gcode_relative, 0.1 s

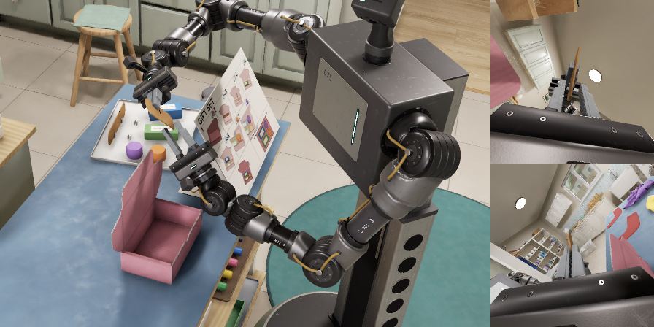R 531 -234 362, 35 93 8, 74 -23 -63, 2. L 498 -198 309, 36 -66 66, -74 23 63, 26. Base. Camera 1001 1154 1365, -37 -69 -62, -91 42 7

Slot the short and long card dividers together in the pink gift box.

T1 G91 G1 X0.0 Y0.0 Z0.0 A0.0 B0.0 C0.0 S0.4
T2 G91 G1 X0.7 Y-0.4 Z0.4
